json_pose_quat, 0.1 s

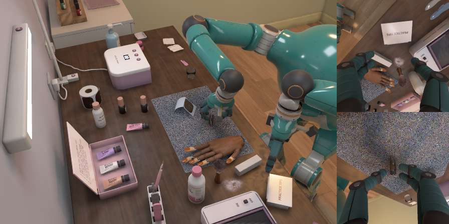R 486 -155 38, -10 -38 -92, 71 -68 20, 26, tips 0 -22 145, 12 21 147, -12 21 147. L 551 138 126, 13 0 -99, 90 43 12, 81, tips 0 50 146, 12 -48 147, -12 -48 147. Camera 1111 417 818, -44 -60 -67, -77 63 -5
{"right": {"position": [0.486, -0.155, 0.038], "rotation": [0.159, 0.908, 0.369, -0.120], "gripper": 0.026, "thumb": [0.000, -0.022, 0.145], "index": [0.012, 0.021, 0.147], "middle": [-0.012, 0.021, 0.147]}, "left": {"position": [0.551, 0.138, 0.126], "rotation": [0.055, 0.534, 0.843, 0.035], "gripper": 0.081, "thumb": [0.000, 0.050, 0.146], "index": [0.012, -0.048, 0.147], "middle": [-0.012, -0.048, 0.147]}}

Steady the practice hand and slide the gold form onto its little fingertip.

{"right": {"position": [0.485, -0.160, 0.029], "rotation": [0.149, 0.910, 0.367, -0.122], "gripper": 0.027}, "left": {"index": [0.012, -0.049, 0.147], "middle": [-0.012, -0.049, 0.147]}}
